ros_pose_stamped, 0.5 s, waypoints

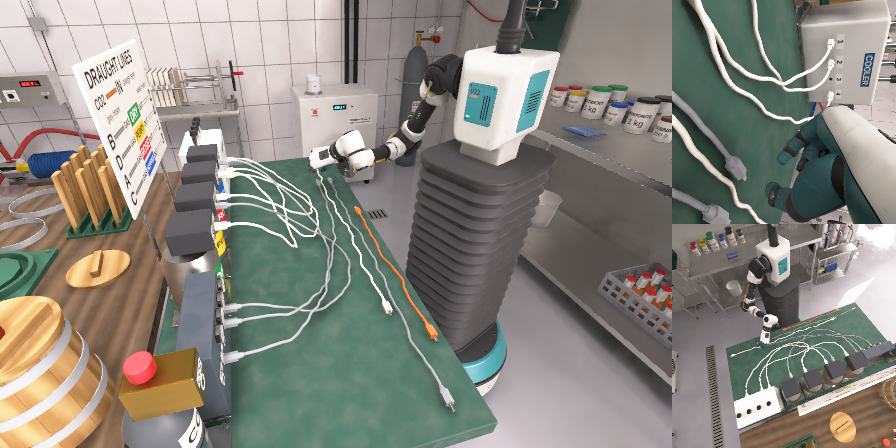R 316 -487 871, -29 -63 -72, 91 -41 0, 11, tips 15 28 124, 15 65 126, 6 43 74, -10 40 66, -21 39 60. Base. Camera 977 550 1444, -48 -67 -56, -81 59 -1
pose: {position: {x: 0.3157, y: -0.4872, z: 0.8713}, orientation: {x: 0.778, y: 0.506, z: -0.314, w: 0.202}}
gripper: {position: 0.0108}
thumb: {thumb_x: 0.0146, thumb_y: 0.0285, thumb_z: 0.1240}
index: {index_x: 0.0152, index_y: 0.0651, index_z: 0.1255}
middle: {middle_x: 0.0062, middle_y: 0.0435, middle_z: 0.0738}
ring: {ring_x: -0.0098, ring_y: 0.0403, ring_z: 0.0661}
little: {little_x: -0.0215, little_y: 0.0387, little_z: 0.0597}
base: {forward: 0.0000, left: 0.0000, turn_left: 0.000}

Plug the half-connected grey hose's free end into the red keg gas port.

pose: {position: {x: 0.3225, y: -0.4720, z: 0.8194}, orientation: {x: 0.773, y: 0.511, z: -0.312, w: 0.208}}
gripper: {position: 0.0028}
thumb: {thumb_x: 0.0147, thumb_y: 0.0340, thumb_z: 0.1240}
index: {index_x: 0.0152, index_y: 0.0589, index_z: 0.1255}
middle: {middle_x: 0.0062, middle_y: 0.0435, middle_z: 0.0735}
ring: {ring_x: -0.0098, ring_y: 0.0404, ring_z: 0.0657}
little: {little_x: -0.0213, little_y: 0.0386, little_z: 0.0597}
